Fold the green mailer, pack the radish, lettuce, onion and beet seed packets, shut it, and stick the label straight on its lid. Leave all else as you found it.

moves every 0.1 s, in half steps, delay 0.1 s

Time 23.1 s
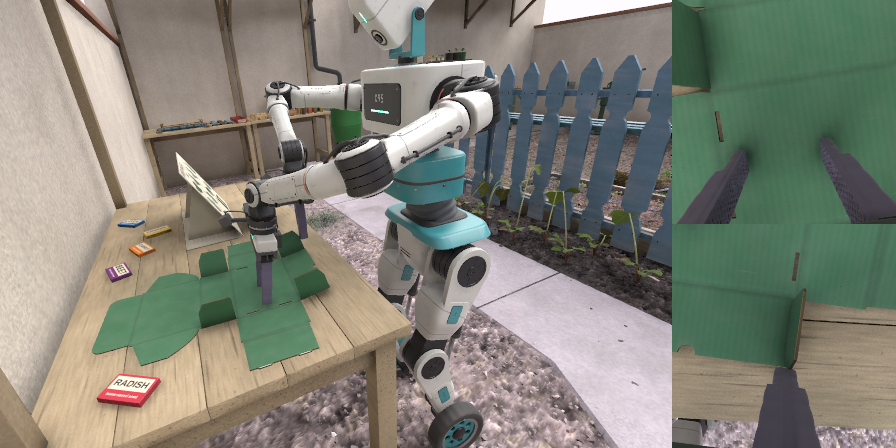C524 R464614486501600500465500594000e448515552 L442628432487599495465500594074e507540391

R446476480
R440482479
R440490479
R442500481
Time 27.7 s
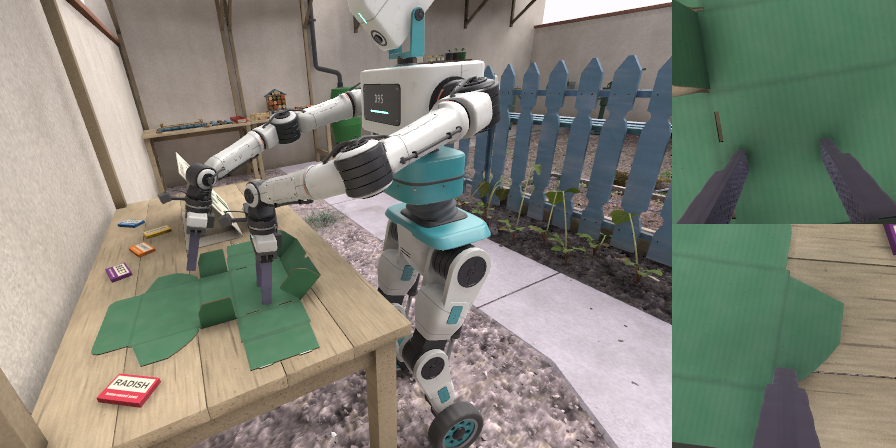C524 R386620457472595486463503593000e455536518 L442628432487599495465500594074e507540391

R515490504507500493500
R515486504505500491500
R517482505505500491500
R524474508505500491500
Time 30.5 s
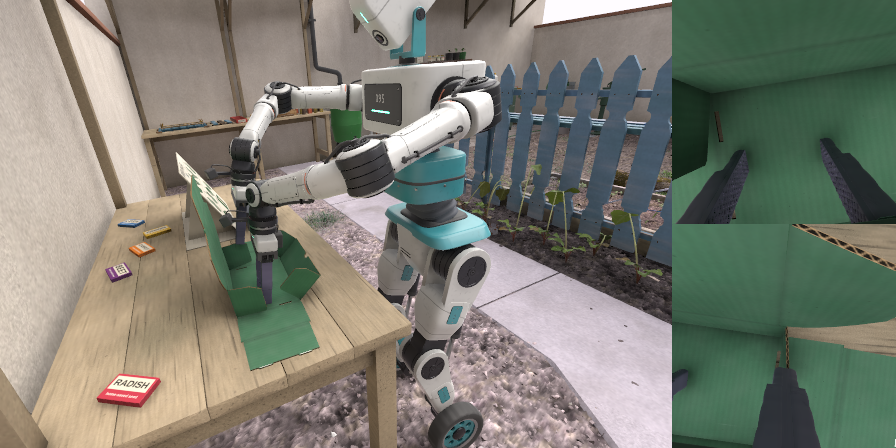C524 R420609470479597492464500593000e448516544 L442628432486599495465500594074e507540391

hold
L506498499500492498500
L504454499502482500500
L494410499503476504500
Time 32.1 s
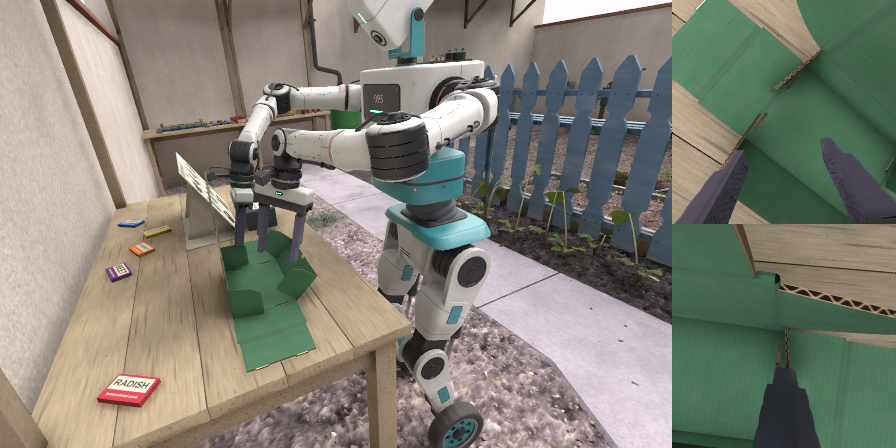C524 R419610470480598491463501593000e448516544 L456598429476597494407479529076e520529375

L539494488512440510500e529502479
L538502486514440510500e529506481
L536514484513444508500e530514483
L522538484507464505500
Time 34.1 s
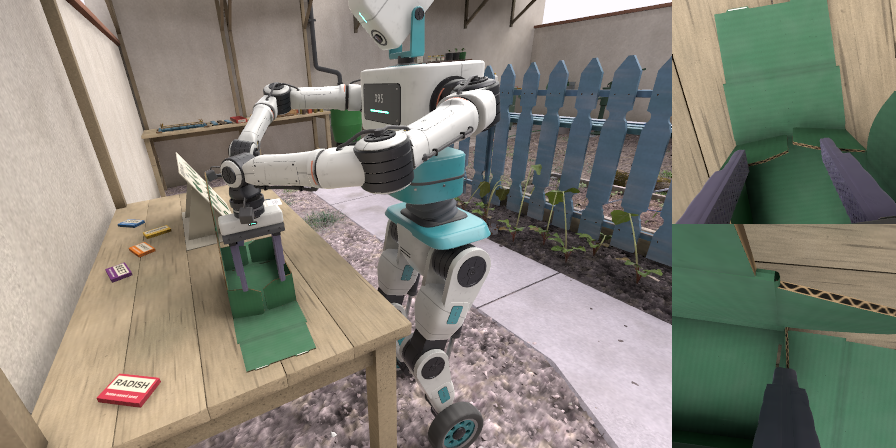C524 R419610470479597491463501593000e448516543 L448609415500600501407501464075e514535381

R498482512
R498464539503500493500
R494458566503500491500 L506530501498500500510
R490480589504500487500e505484568
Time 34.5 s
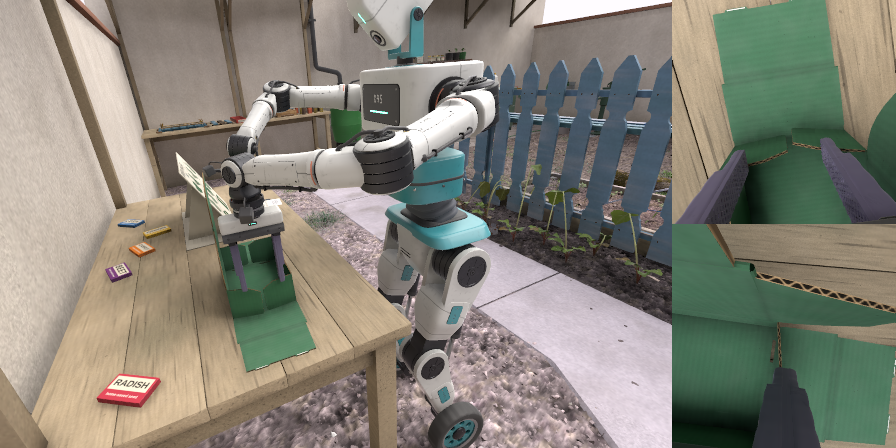C524 R419606474482598493463500593000e448514547 L448609415500600501407500464075e514535381

R485504600506500485500e509492571 L511530502
R479518600506500485500 L511530502500500500500
R475528595506500487500
R465542585506500489500
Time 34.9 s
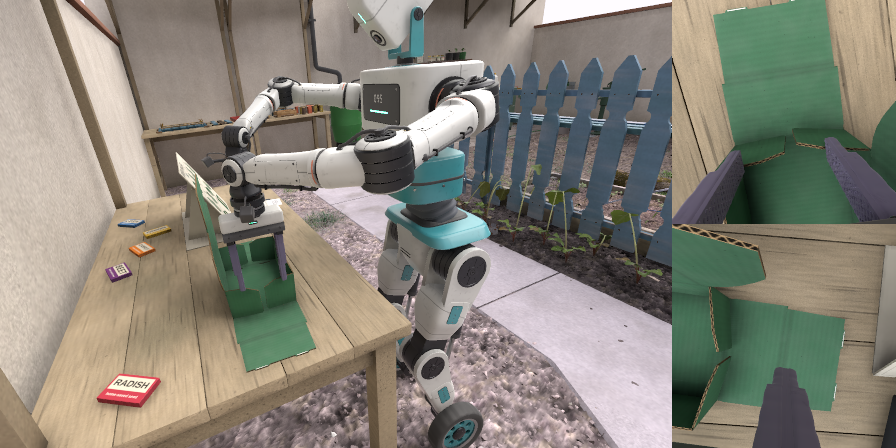C524 R416604495491600496464501593000e450512563 L448608415500600501407500464084e515535380

R457556576505500491500
R459566563505500491500
R465570548503500493500
R479572524
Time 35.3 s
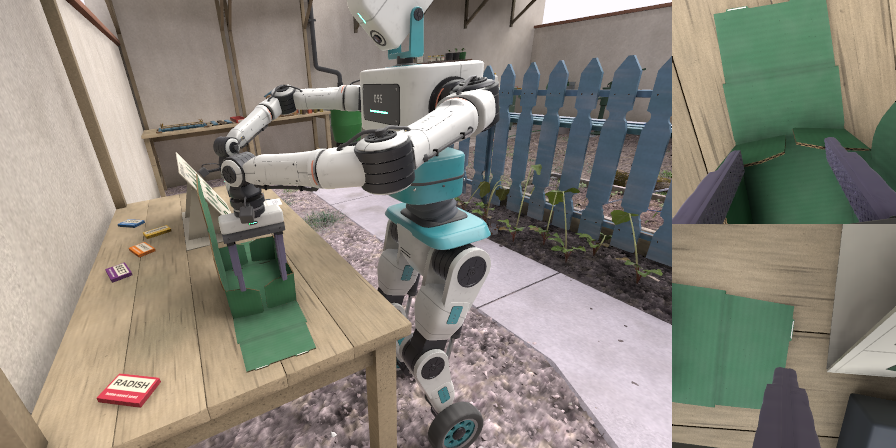C524 R407617514500600499463501593000e451522568 L448608415500600501407500464084e515535380

R492568503
R499548496
R499524496
R498510498
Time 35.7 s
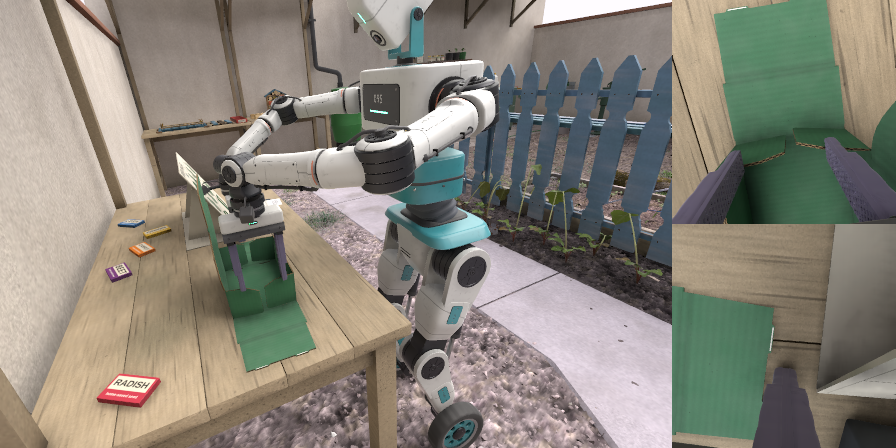C524 R406629515500600499463501593000e450528565 L448608415500600502407500464084e515535380

hold
hold
R502510488500498500500
R505508479
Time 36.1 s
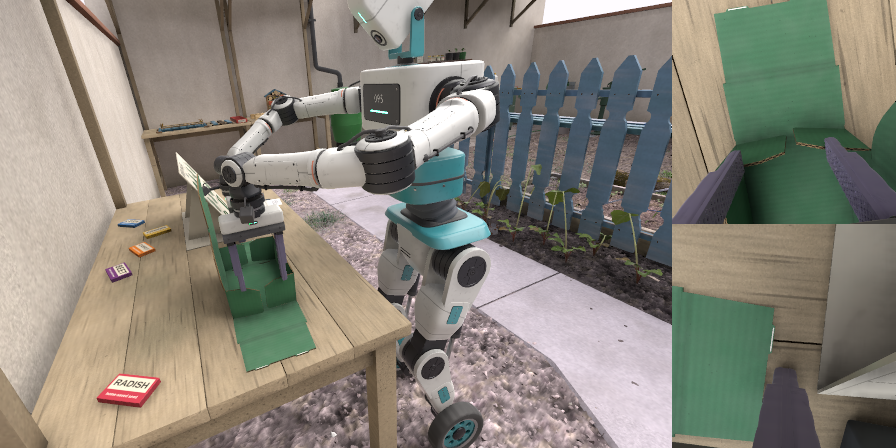C524 R406629515500600500463500593000e450528565 L448608415500600502407501464084e515535380

R506504477
R505498481
R504484487493500497500
R504470485487500494500
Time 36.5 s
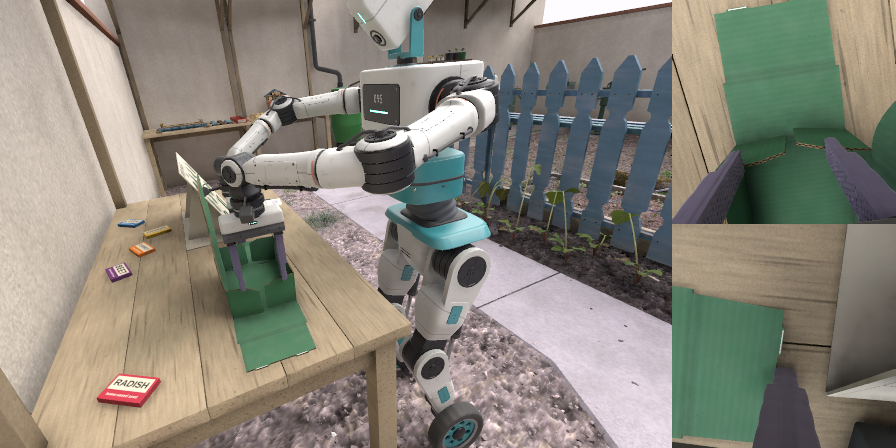C524 R406628513500600500463500593000e450528564 L448608415500600502407501464084e515535380

R507466481478500491500
R508466474472500488500
R513470466467500485500e511500531
R516472459463498486500
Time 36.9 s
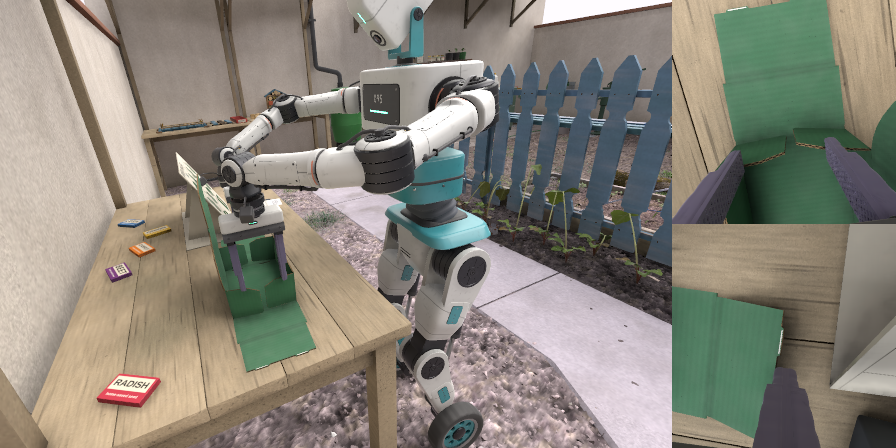C524 R407621512506599484464517592000e452527570 L448608415500600501407500464084e515535380

R518480450463498486500
R522492446467498485500
R518504450476500490500
R515502457483500493520
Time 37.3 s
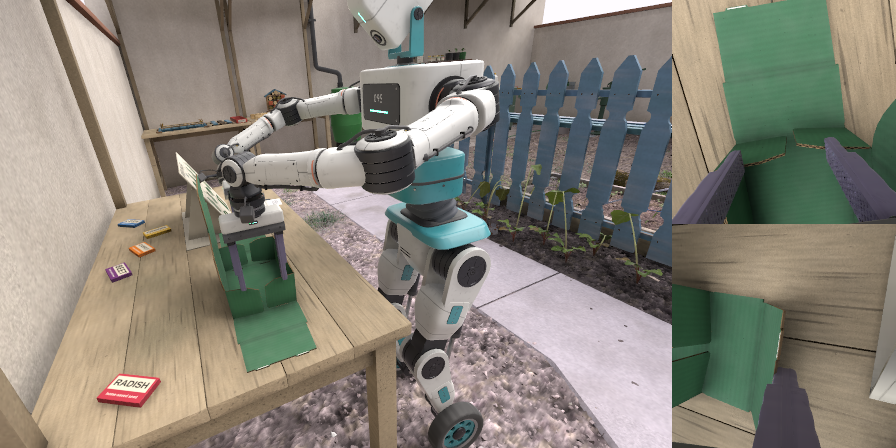C524 R411617503516591461466542584000e453530575 L448608416500600502407500464084e515534380

R511488468 L506534499
R506472477498500498540
R507462479
R509460470502500502540
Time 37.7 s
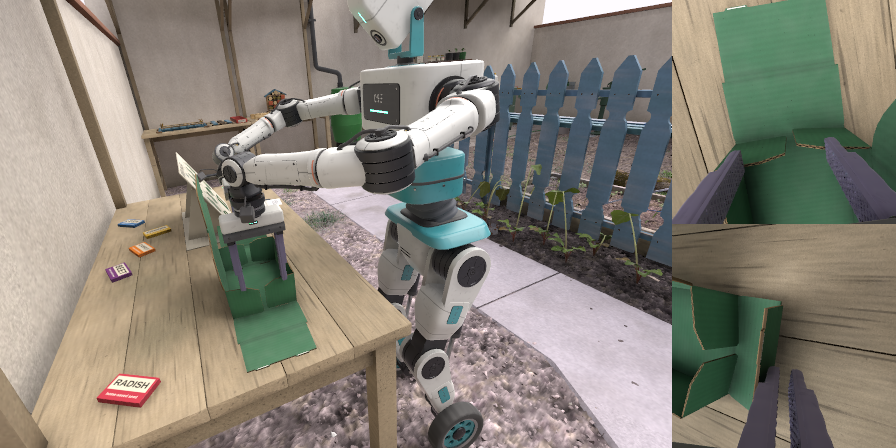C524 R413613497518588457467547582022e453531574 L448608416500600501407500464084e515534380

R515460457504500501519
R520462444504500501500
R524470431506500501500e486474464 Le504514499
R527480425e484476452
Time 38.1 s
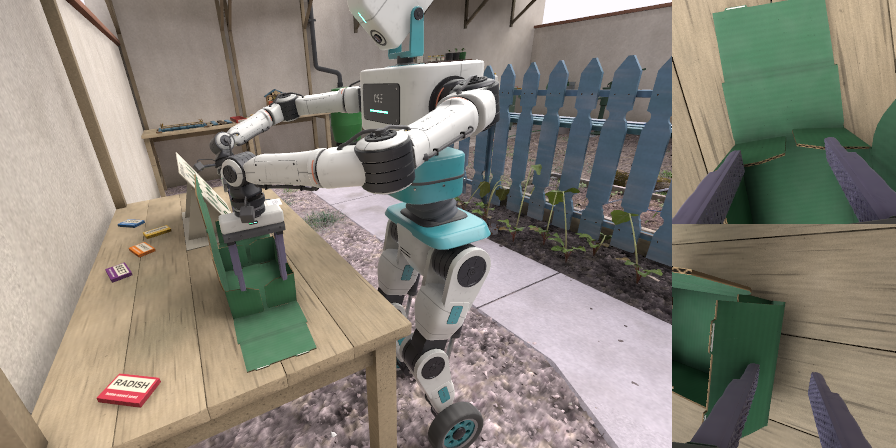C524 R417604487516590459466544583051e452526572 L448608416499600501407500464084e515534380

R526494431502500500500
R520508444
R515522457
R510534464500500500496
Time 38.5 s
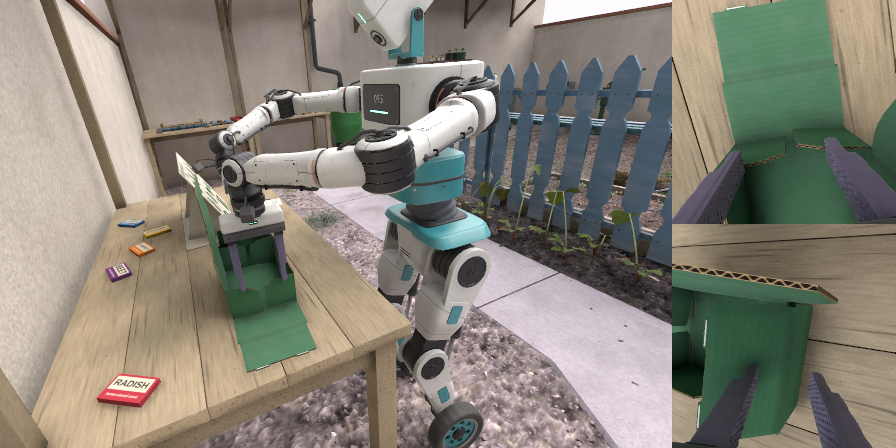C524 R423602473516590460466543584052e450522563 L448608416499600501407500464084e515535380

R508538472
R505536481502500500488
R502534489504500499500
R498532498
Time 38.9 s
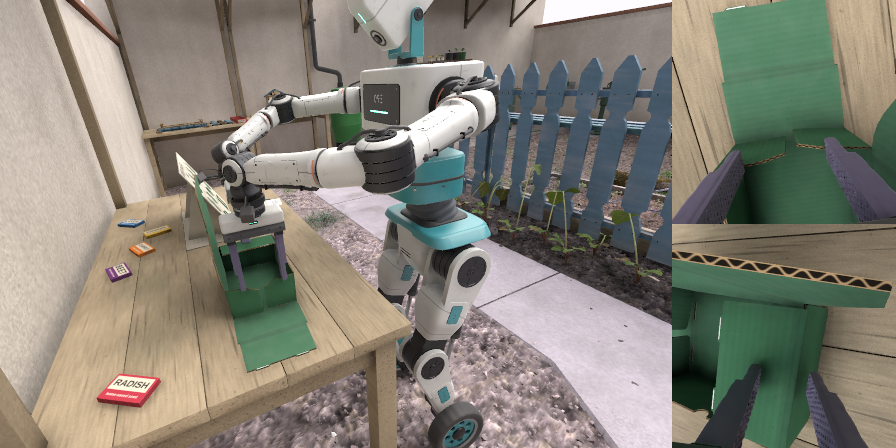C524 R425609468516591461466543584041e449526557 L448608416499600501407500464084e515535380

R497522505504500501500
R497512505
hold
hold
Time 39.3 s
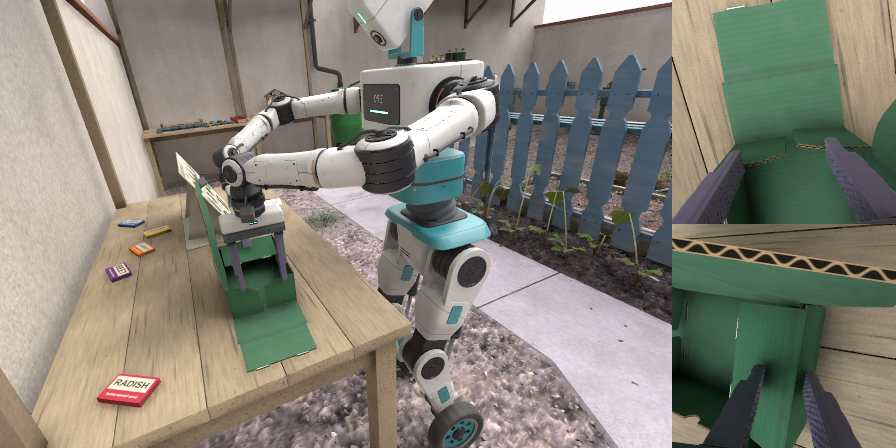C524 R425611468515591462466541585040e449527556 L448608416499600501407500464084e515535380

hold
hold
R498522500515498504500
R498538500530498509500
R498544498537500514500
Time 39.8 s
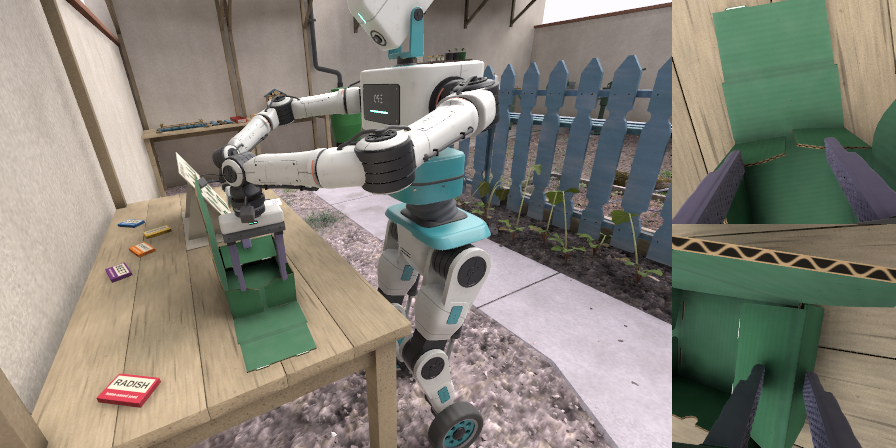C524 R425613468514593465465538586040e448526554 L448608416499600501407500464084e515535380

R498544498537500514500
R496544503534500513500
R494536503532500513477
R495520505520500509500
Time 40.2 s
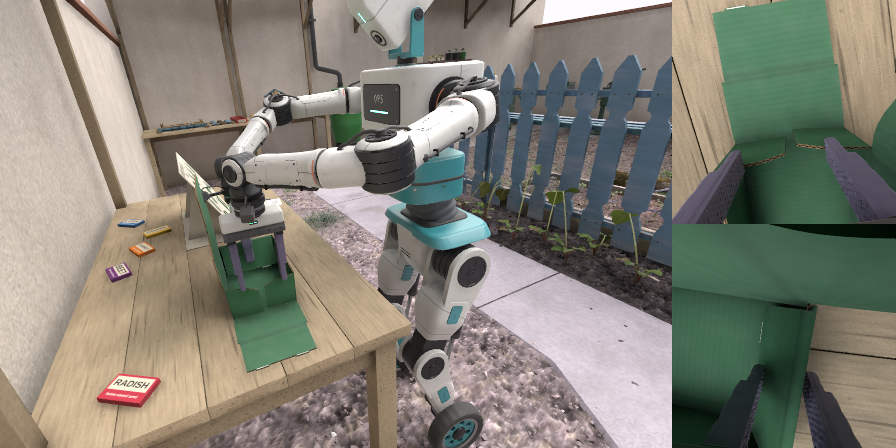C524 R425621468504599491463510592040e449525537 L448608416499600501407500464084e515535380

R495506507507500503468
R491500509
R491498509
R490498512
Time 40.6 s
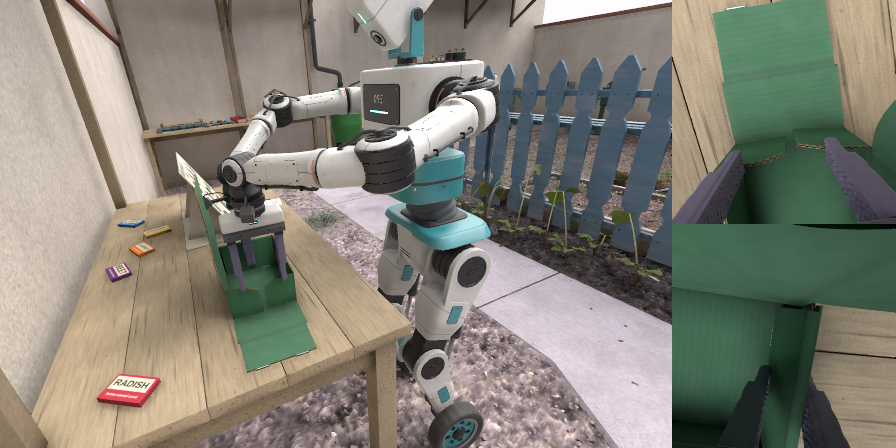C524 R425623469501600499462501593027e450525533 L448608416499600501407500464084e515535380

R492498511
R493498507
hold
R494500503502500502495
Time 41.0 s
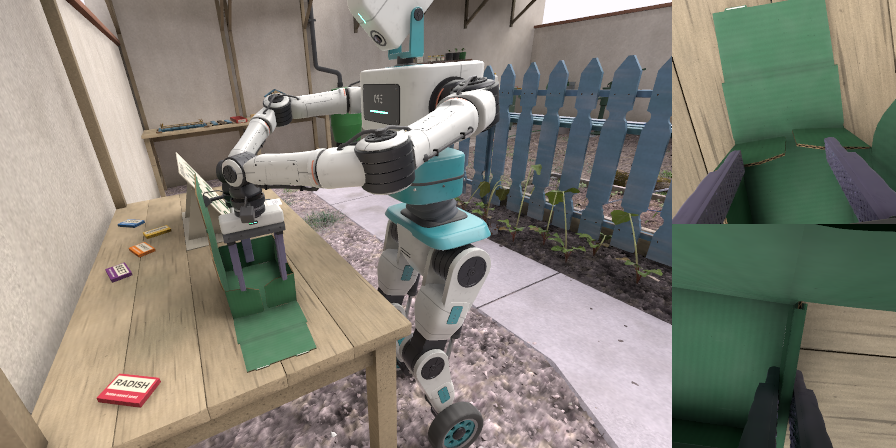C524 R424623470501600499462501593010e449524534 L448608416499600501407500464083e515535380

R494500501502500500495
R496500501500500500495
hold
R496500501
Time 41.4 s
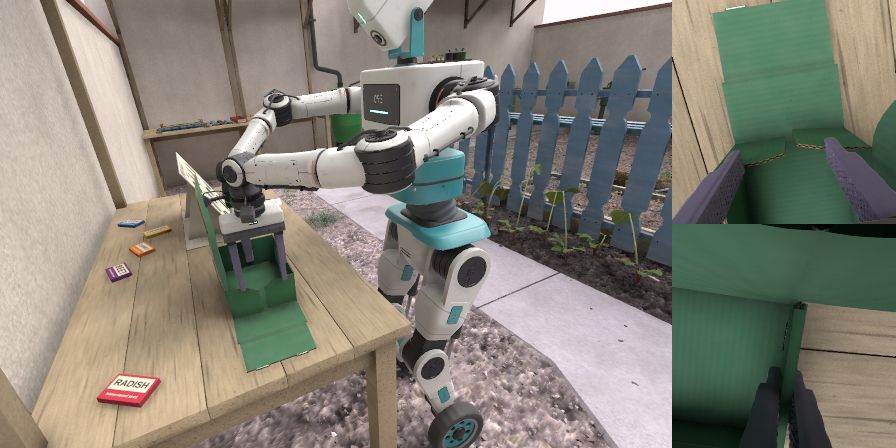C524 R424623471500600500462500593009e449524534 L448608416499600501407500464083e515535380

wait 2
R496506501500500500504
R496512501
R496518501e501500494
R496524501e501506496
R496530501
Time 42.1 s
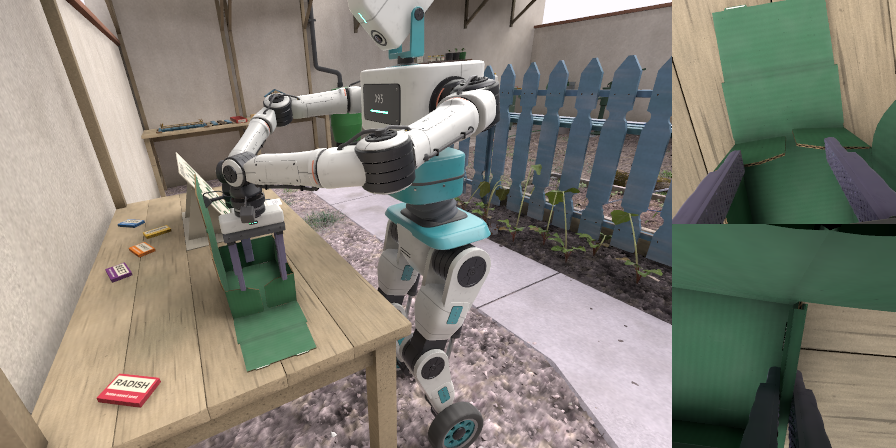C524 R424623471500600500463500593009e449524533 L448608416499600501407500464084e515535380

R496530501
R498526502500500498504
hold
hold
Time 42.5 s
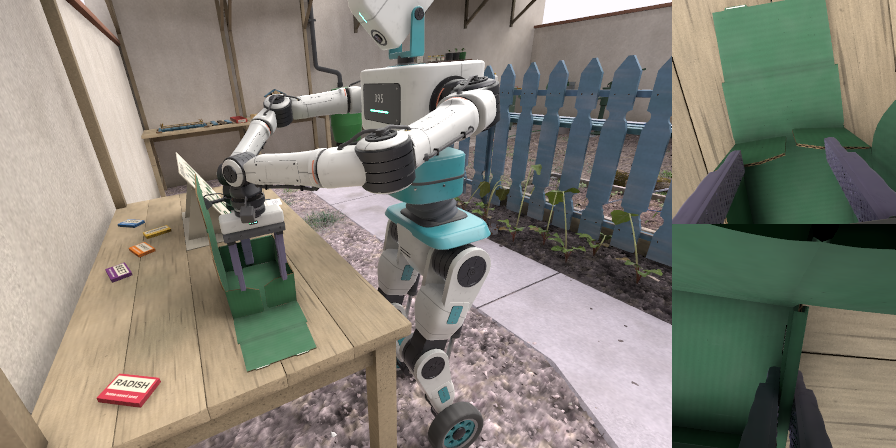C524 R423625470499600499463500593010e450525533 L448608416499600502407500464083e515535380

hold
L508510497
L511488494498502498494
L518470483498512500500
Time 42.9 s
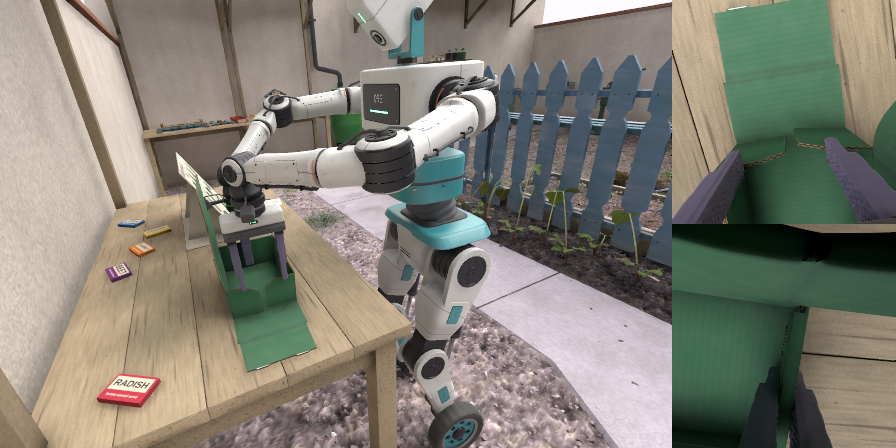C524 R423626470500600499463500593010e450525533 L449608415501600501407501464085e515534380

L520460473498522502478
L521478464500534500500
L516496461500546500481
L514504459500552500500
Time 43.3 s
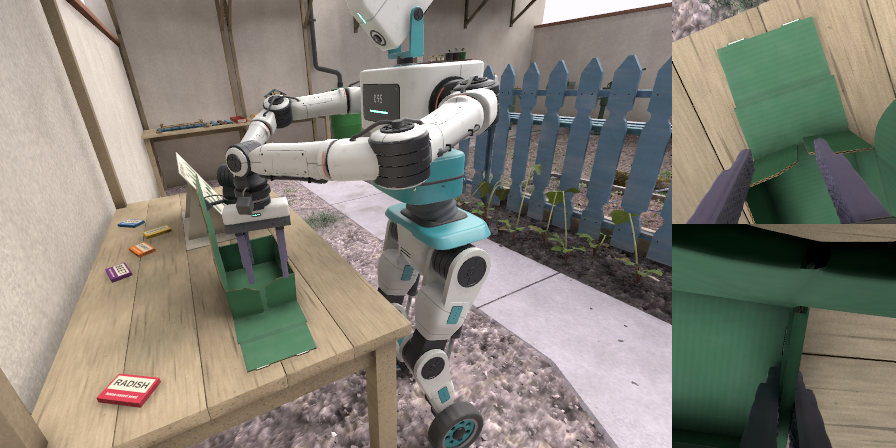C524 R423626470500600499463500593009e450525533 L454602408500600501401500489045e521531374

L513506455500556498483
L515508453500558498500
L515508453500558500484
L515508455500558500500
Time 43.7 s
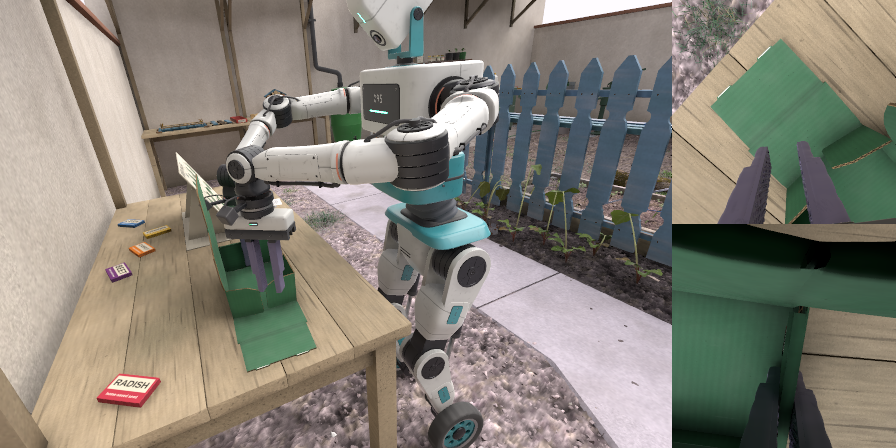C524 R423626470500600499463500593009e450525533 L457603399500600501404500527019e525531371

L517510453500558500489
L516518447500558500500
L515528441500558498500
L514540433498558498500
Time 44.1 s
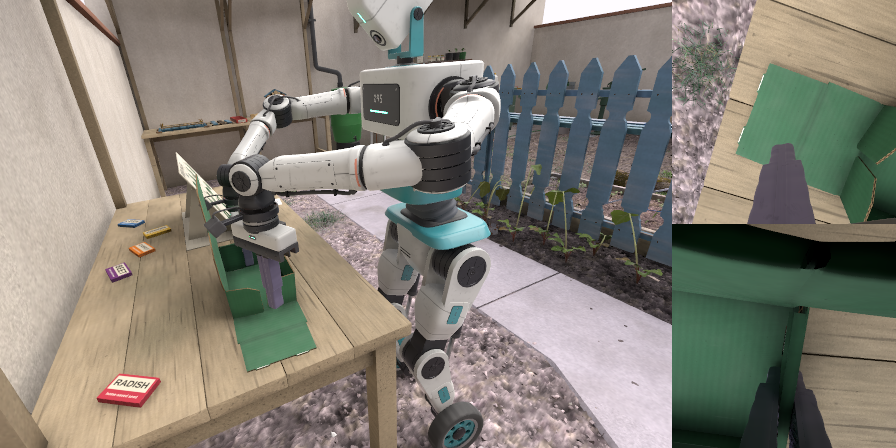C524 R423626470500600499463500593009e450525533 L461606388500600501424499565000e532531367

L513552427498558500500
L510562436500550500500
L506566448500540500500
L502568473498524500500
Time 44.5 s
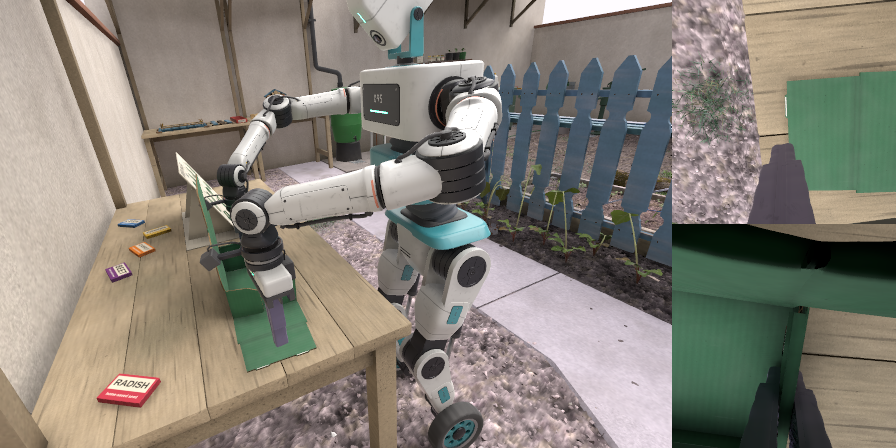C524 R423626470500600499463500593009e450525533 L464618373501600501456500590000e536534366

L499564496498510500500
L497544505
L498524500
L498510500
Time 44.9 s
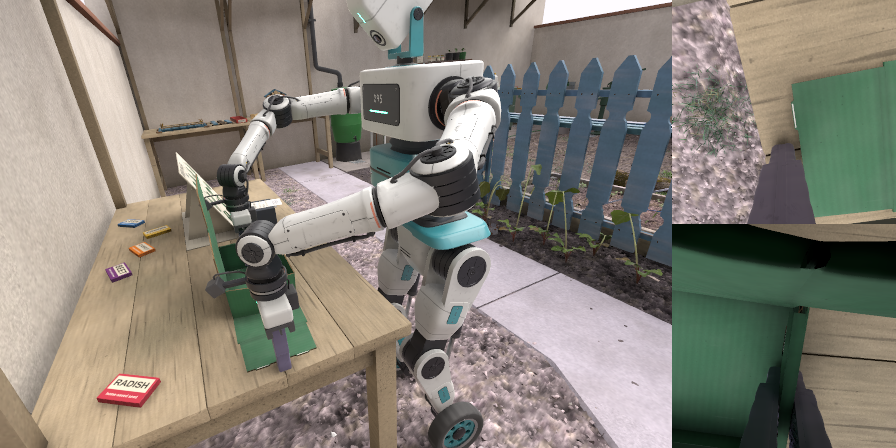C524 R423626470500600499463500593009e450525533 L464629372501600500463500593000e535539367

hold
hold
L495508509
L490506516
L491502518
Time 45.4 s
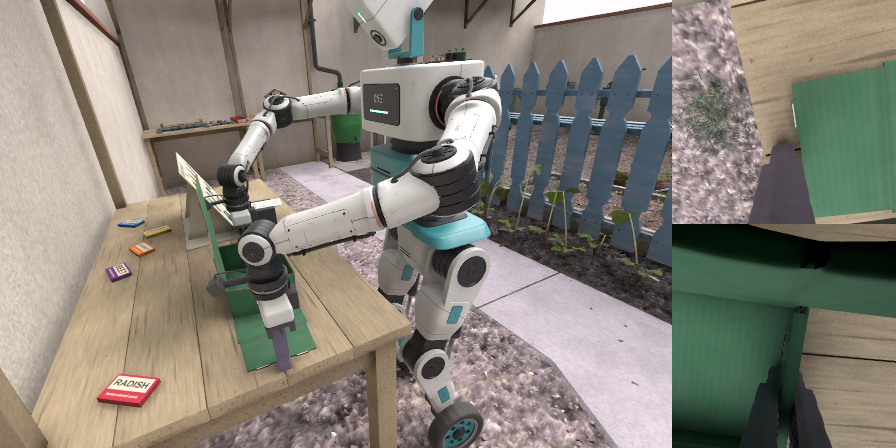C524 R423626470500600500463500593009e450525533 L464629372501600499463501593000e534539368

L492496515502500502500
L495484509507500503500
L494470511515500506500
L492464515522500509500
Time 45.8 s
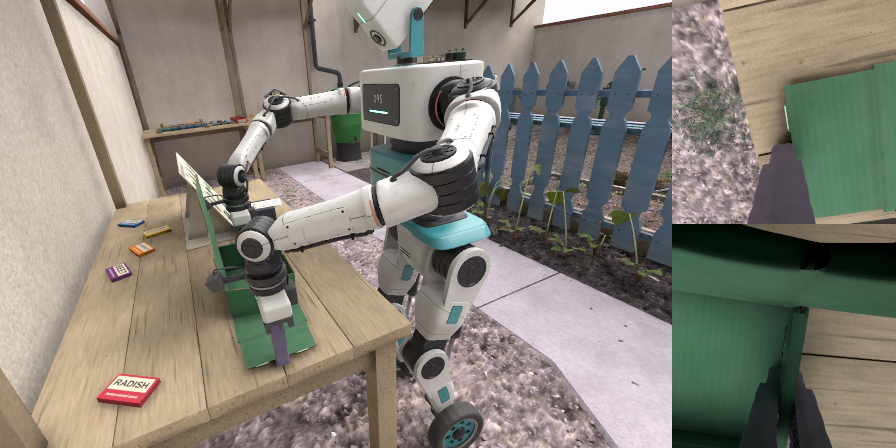C524 R423626471500600500463500593009e450525533 L463627374500600502463498593000e535539367

L491466520528500512500
L486468528532500513500
L485472535534500513500
L482478541534502513500
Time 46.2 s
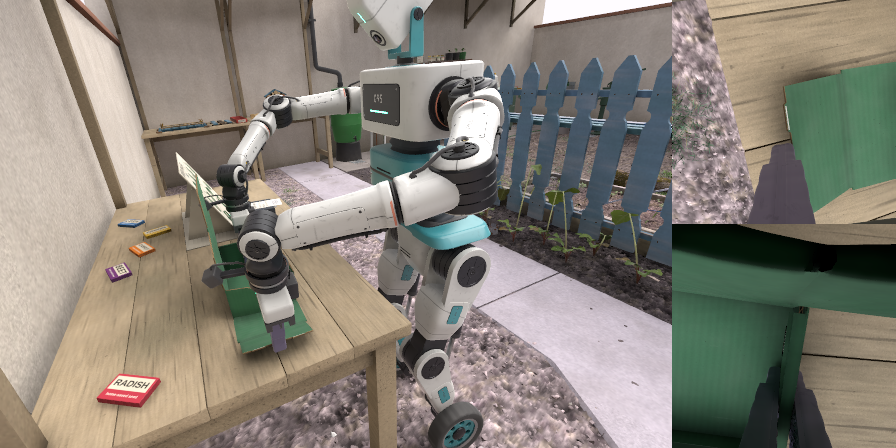C524 R423626471500600500463500593010e449525533 L461619377491597522463477590000e540538365

L479488548532502513500
L480500550526500510500
L482502541517500507520e498508502
L487488530511500504500
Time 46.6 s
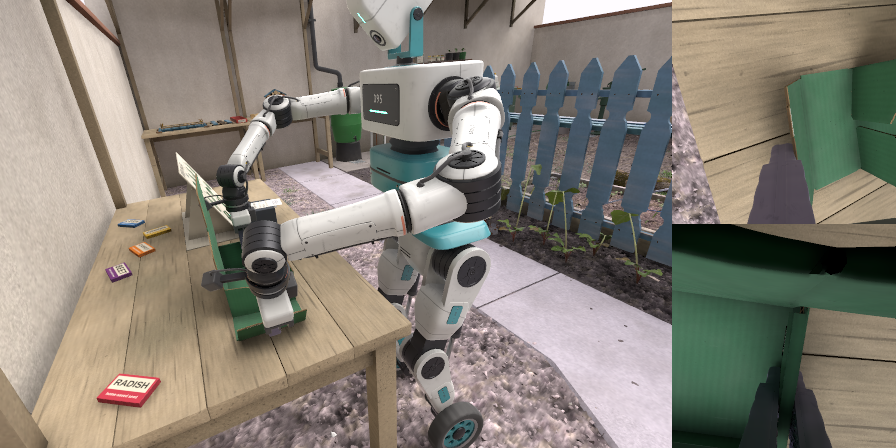C524 R423626472500600500463500593009e450525533 L458617386484590541466456583000e542541365

L489470522504500501540
L491460522498500498500
L489458530496500499535
L483460543498500498500
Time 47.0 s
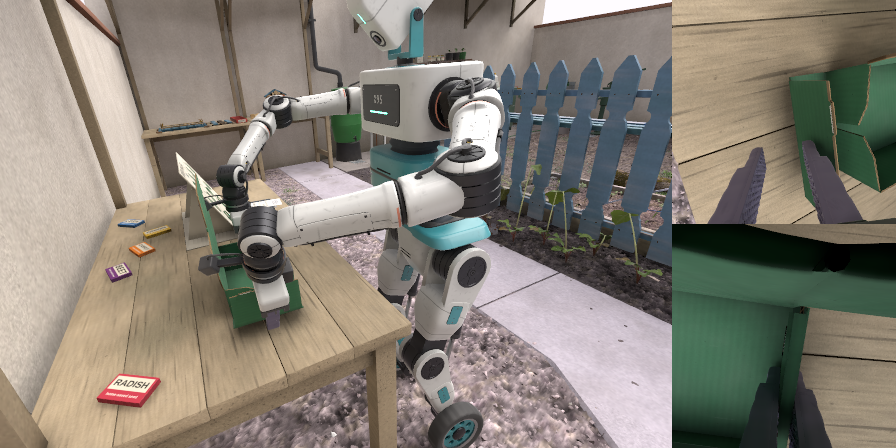C524 R423626472500600500463499593009e449525533 L456610391483589542467454583049e541539364

L478462554498500498500
L474470565495500497500
L471478571
L474494565498502498500
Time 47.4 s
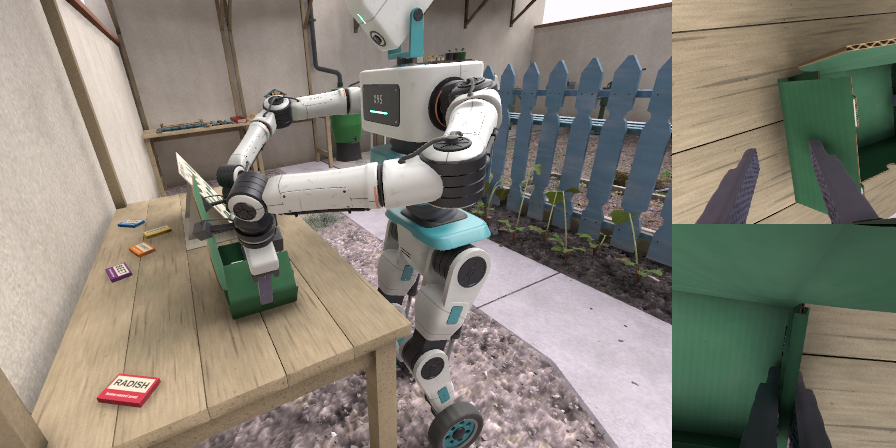C524 R423626472500600500463500593009e449526533 L451602403484590540466457584052e537536366

L478508554
L483522543500500500500
L485534535500500500496
L490536526
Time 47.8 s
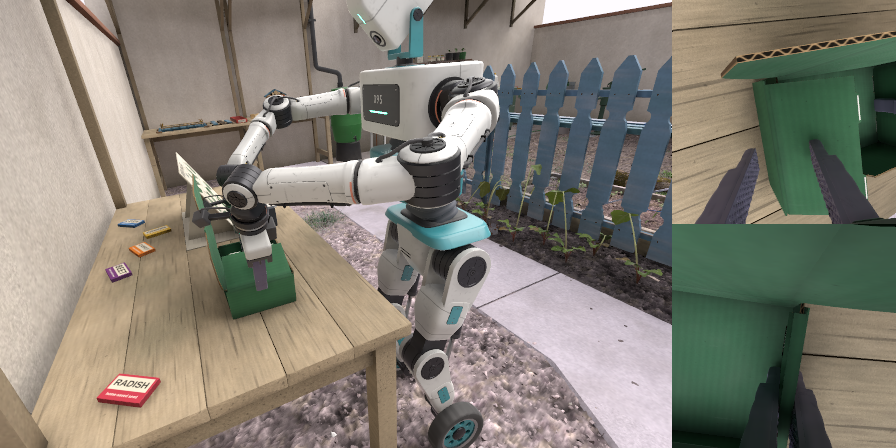C524 R423626472500600500463500593009e449525533 L446604415484591539466458584053e530537369

L493534517500500498487
L497534507498500498500
L502532498495500497500
L501522494
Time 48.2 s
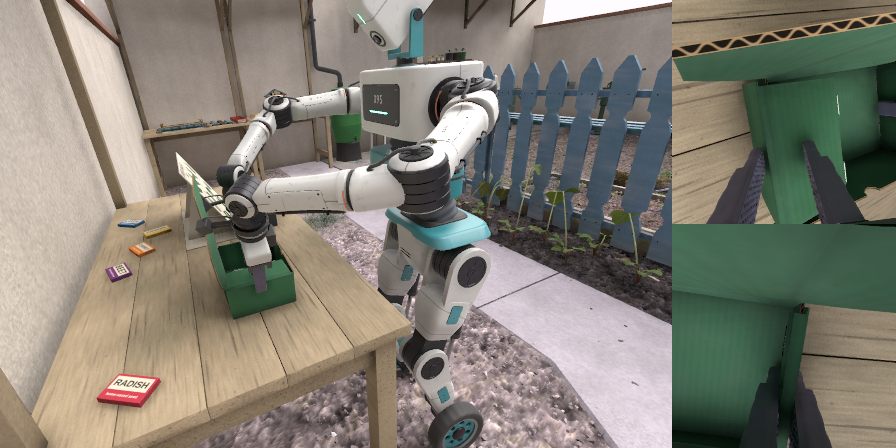C524 R423626471500600500463500593009e449526533 L444610419484591539466458584040e527540372

hold
L501506496
hold
L501508496498500498500
L502522498485500494500
L502536498472500488500e461484524
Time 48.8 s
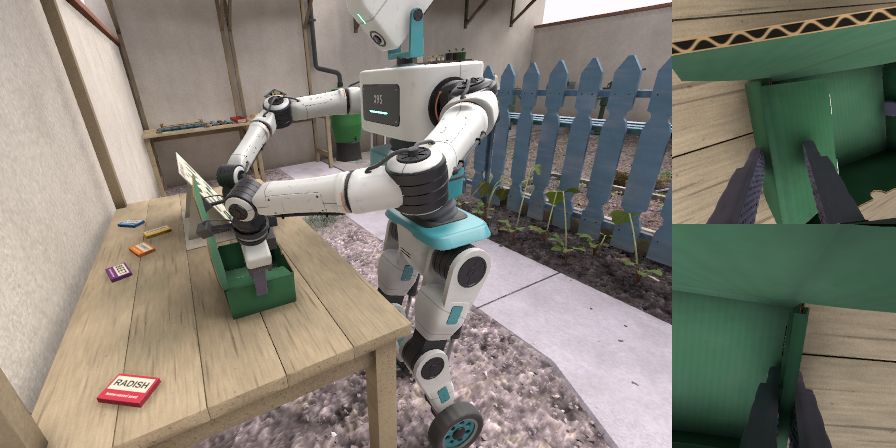C524 R423626471500600500463500593009e449526533 L445611419485591538466459585040e526540373

L502548498465500483500
L501550494463500484500
L499542494463500486500
L499532494468500487477
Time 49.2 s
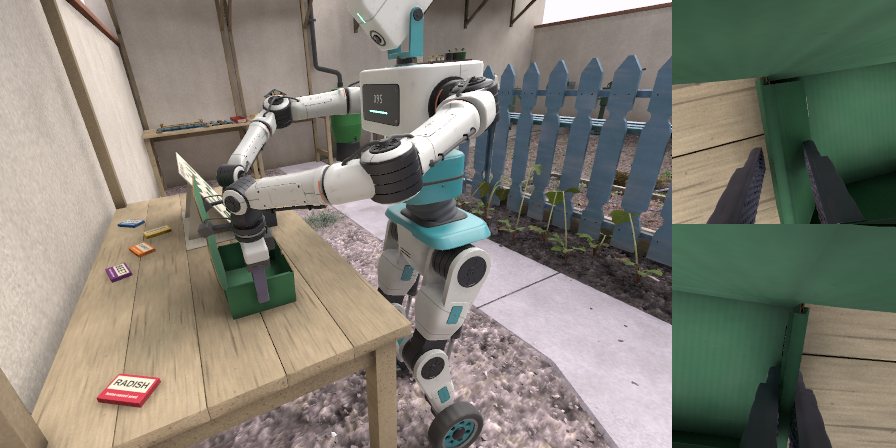C524 R423626471500600500463500593009e450525533 L445619419495599516463483592040e516538380

L501516494481500493500
L502504489491500497468
L504498487498500500500
L502498489
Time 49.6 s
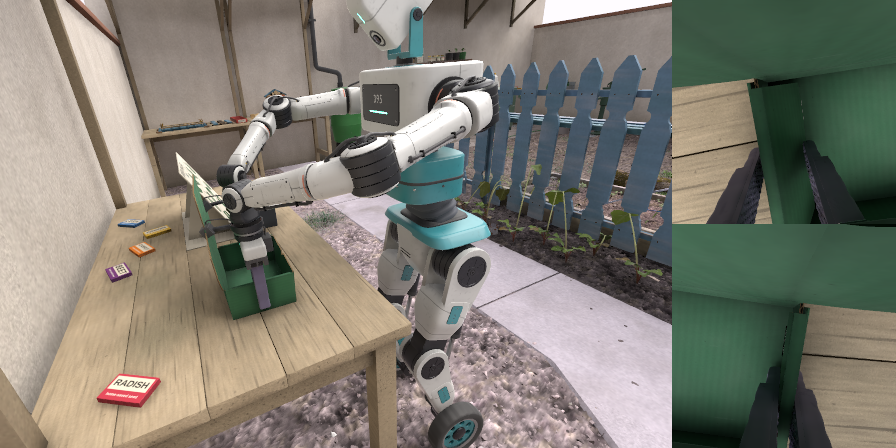C524 R423626471500600500463500593009e449526533 L445623418501600500463500593040e510537386

L504498485
L504498485
hold
L501500496
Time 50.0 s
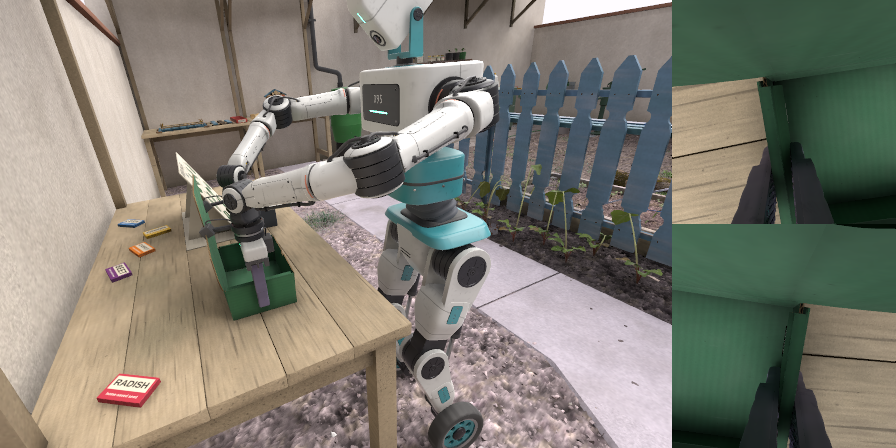C524 R423626470500600499463501593009e450526533 L446623416500600501463499593011e511537384

L501500496498500498495
L499500496498500500495
L499500496498500500495
hold
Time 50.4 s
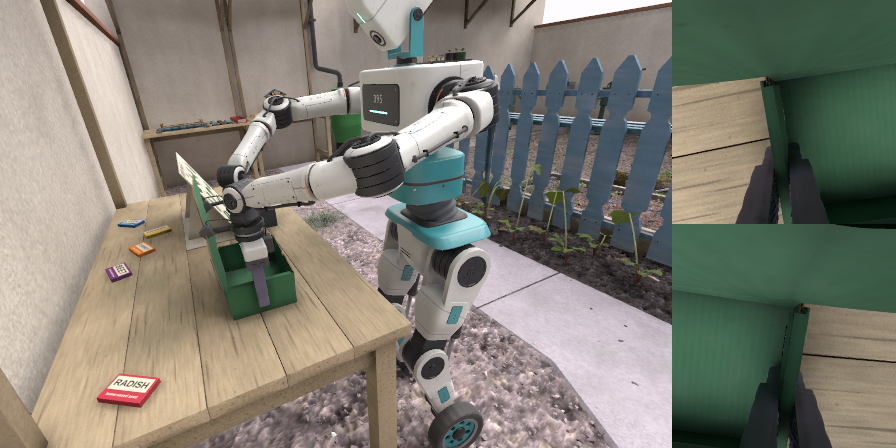C524 R423626470500600499463501593009e450526533 L446623416500600500463500593010e511537385

hold
hold
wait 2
L500506498500500500504
L500512498
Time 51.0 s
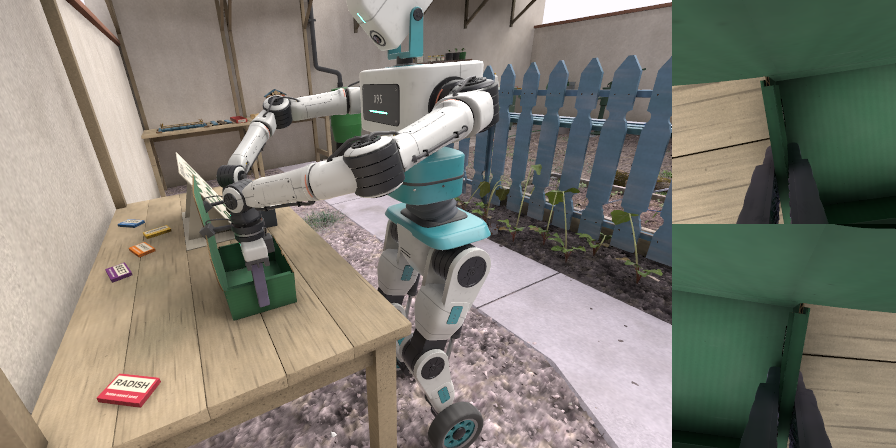C524 R423626470500600499463501593009e450526533 L446623416500600500463500593009e511537385

L500518498
L500522498
L502526498
L502528498500500498504
